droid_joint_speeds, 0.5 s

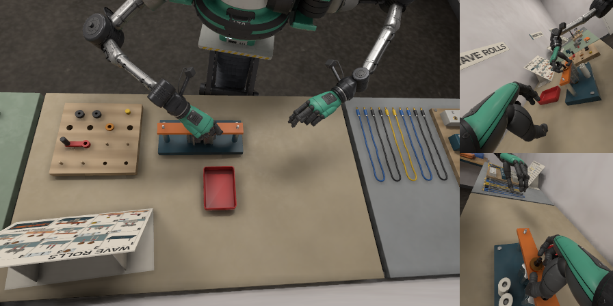R joints 45 49 -52 114 85 -62 -8, 387 -48 118, -24 19 -95, 47 88 6, 23, tips 17 20 107, 17 73 108, 7 43 70, -10 42 60, -22 40 55. L joints 91 114 -110 136 144 -26 -78, 338 243 175, 32 -39 -87, -55 67 -50, 50, tips 15 -14 124, 24 -79 126, 6 -79 126, -10 -41 66, -22 -39 59. Torso joints 321. Base. Camera 827 5 924, -41 3 -91, -13 99 9

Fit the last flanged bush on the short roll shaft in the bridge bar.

[0.11, 0.11, 0.13, 0.09, 0.19, -0.15, 0.00, 0.76, 0.000, 0.001, 0.000, 0.000, 0.000, 0.000, 0.000, 0.000, 0.005, 0.000, -0.002, 0.009, 0.001, -0.003, 0.009, 0.00, 0.00, 0.00, 0.00, 0.00, 0.00, 0.00, 0.48, 0.000, 0.000, 0.000, 0.000, 0.000, 0.000, 0.000, 0.000, 0.000, 0.000, 0.000, 0.000, 0.000, 0.000, 0.000, 0.001, 0.000, 0.000, 0.000]
